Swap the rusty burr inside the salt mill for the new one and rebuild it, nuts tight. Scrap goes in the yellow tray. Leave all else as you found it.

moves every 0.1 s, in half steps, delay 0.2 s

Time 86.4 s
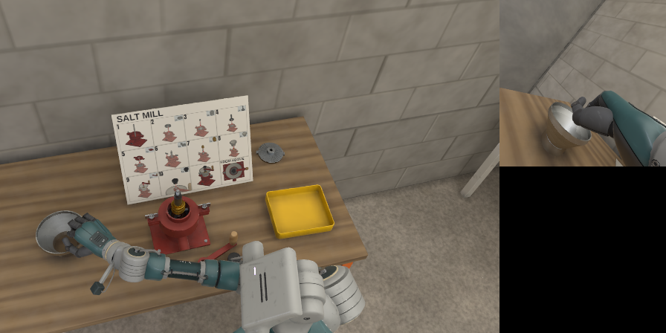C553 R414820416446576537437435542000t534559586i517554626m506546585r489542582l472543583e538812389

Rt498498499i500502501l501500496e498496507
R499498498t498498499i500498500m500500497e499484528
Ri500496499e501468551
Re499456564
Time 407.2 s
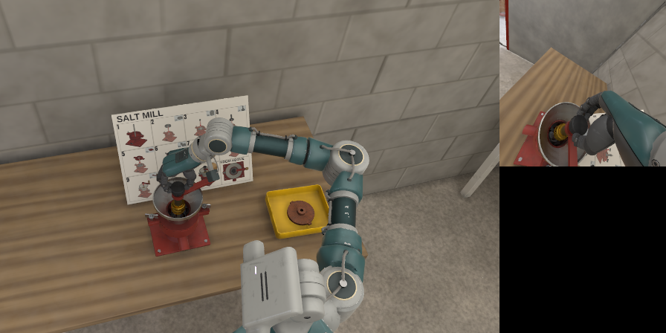C553 R481786441501600499400501507031t514522624i523569626m506568625r490541557l478541552e588740434

R500500494500596500500
R500500494500602500500
R500500494501610497500
R500500494501614497500e404484504
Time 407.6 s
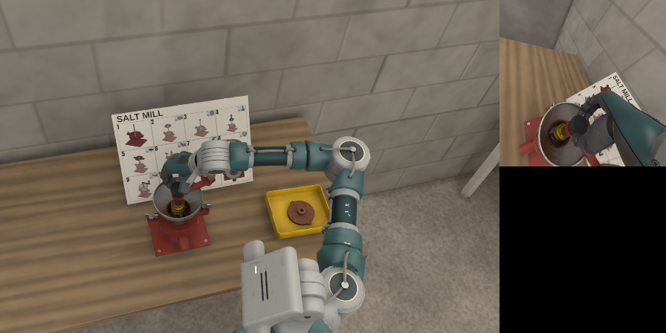C553 R482786442500600499426500567031t515522624i523569626m506568625r490542556l478542551e582738435

R498498494501616497500
R497500492499616498500e393482491
R497500492499616498500e393458480
R497500492501612497500t504515497i499489498m500492498r500501500e403436470
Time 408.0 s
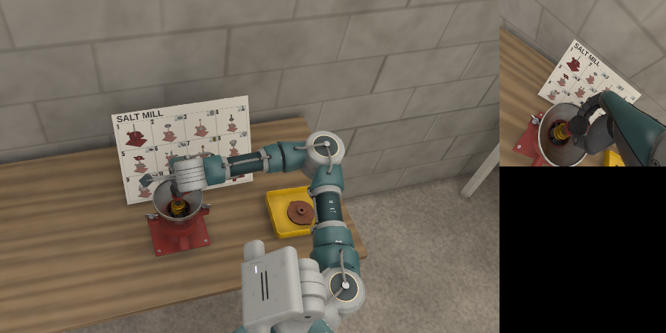C553 R482786442499600499487501599031t515522624i523569626m506568625r490542556l478542551e568736435

R498498494501578497500t501506499i500496499m500497499e431446473
Rt500499500i500501500m500501500r500499500
R499498496500488500500r500499500e503484497
R499498496500458500500t501498500i499501500m500501500
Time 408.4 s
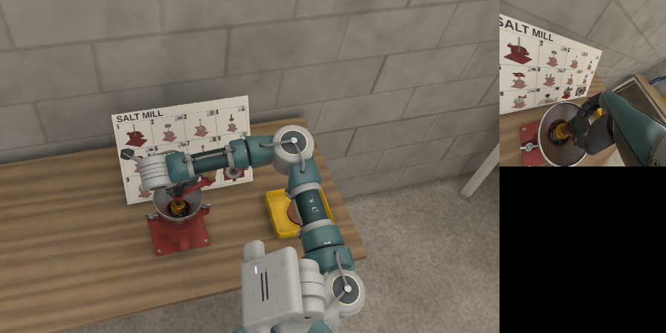C553 R482786441500600500558500582032t514522624i524570626m506569625r490543556l478542551e549725430

R499498496500444500500t501497500i499501500m500501500
R499500496500438500500t500495500i500505500m500505500r500500501l500500501
R499500496501420502500i500507499m501507499r500499502l500498503e567494510
R499498496501400502500m501507499r500499506l501497504
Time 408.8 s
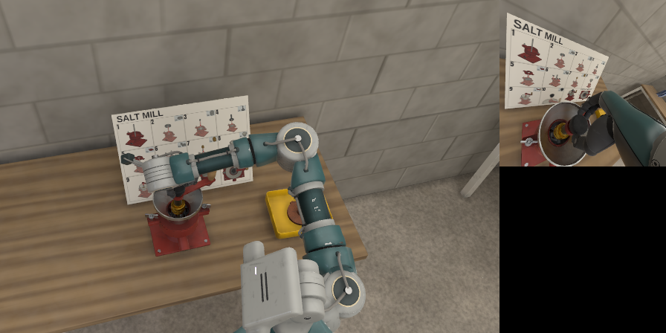C553 R482786441500600499532501595037t515520624i523572626m505572626r490542556l478542551e556723432

R501498497501388502500i500502500m501503500r500499505l500499503
R503500497501386502500l500500502e606520506
R501498497501390502500m500499500r500500502l500500502
R499496498501396502500i500499500m500499500r500500502
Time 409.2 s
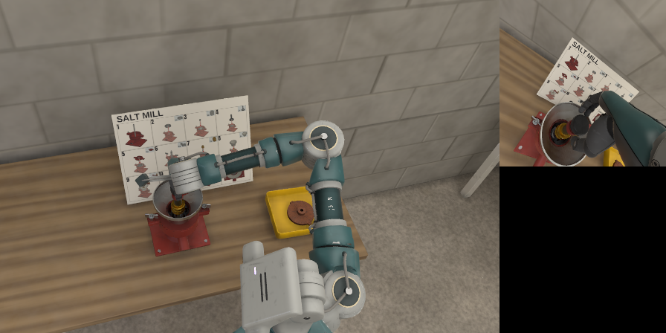C553 R481787441500600499461501592047t515516624i523578625m506579625r490541561l478540555e576725433

R499498498501404502500r500500502l500500502
R500500500501412502500r500500502
R500500500501416502500r500500502l500500502e519520500
R497498499499418503500r500500502e506534504
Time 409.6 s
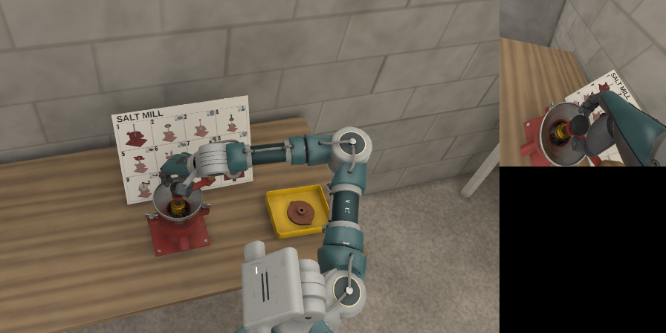C553 R482786441501600500410501543046t515516624i523578626m506578625r490540564l478540557e587730433

R497498499501420502500l501499502e486558509
R499500498500416500500e474580511
R501500497500404500500
R501500497500392500500e424554507
